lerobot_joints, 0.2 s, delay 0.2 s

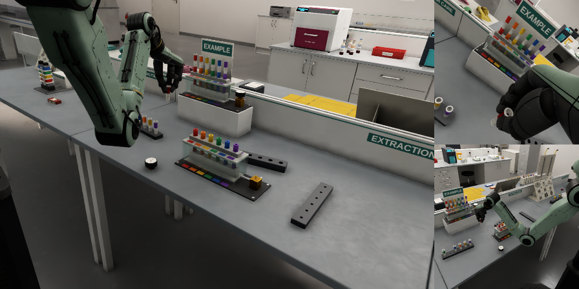R joints -43 23 116 -19 -105 21, 525 352 248, 2 1 -100, 98 20 2, 4, tips 20 44 148, 31 66 150, 8 68 150, -13 51 67. Torso joints 705. Base. Camera -93 -591 587, 61 65 -45, 75 -66 5
{"j1.pos": -43.3, "j2.pos": 23.1, "j3.pos": 116.5, "j4.pos": -19.3, "j5.pos": -104.8, "j6.pos": 21.0, "grip.pos": 3, "thumb_x.pos": 19.7, "thumb_y.pos": 44.0, "thumb_z.pos": 148.2, "index_x.pos": 30.7, "index_y.pos": 65.8, "index_z.pos": 150.4, "middle_x.pos": 8.2, "middle_y.pos": 67.7, "middle_z.pos": 149.7, "ring_x.pos": -13.3, "ring_y.pos": 51.0, "ring_z.pos": 67.2, "t1.pos": 704.9, "forward.pos": 0.0, "left.pos": 0.0, "turn_left.pos": 0.0}

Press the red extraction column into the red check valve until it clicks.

{"j1.pos": -32.4, "j2.pos": 16.4, "j3.pos": 126.7, "j4.pos": -13.3, "j5.pos": -105.9, "j6.pos": 13.1, "grip.pos": 0, "thumb_x.pos": 21.2, "thumb_y.pos": 59.5, "thumb_z.pos": 142.8, "index_x.pos": 28.6, "index_y.pos": 56.8, "index_z.pos": 147.1, "middle_x.pos": 7.8, "middle_y.pos": 60.4, "middle_z.pos": 146.5, "ring_x.pos": -13.3, "ring_y.pos": 51.0, "ring_z.pos": 67.1, "t1.pos": 704.9, "forward.pos": 0.0, "left.pos": 0.0, "turn_left.pos": 0.0}
